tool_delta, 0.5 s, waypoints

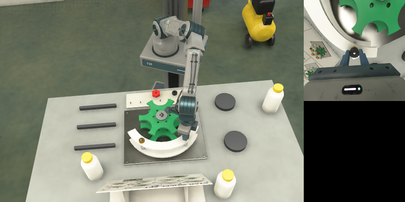R 82 1135 677, 0 100 0, 38 0 92, 28. Base. Camera 1259, -5 79 61, 100 7 0

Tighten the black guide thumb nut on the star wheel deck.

R500499499500500623514 B500500500
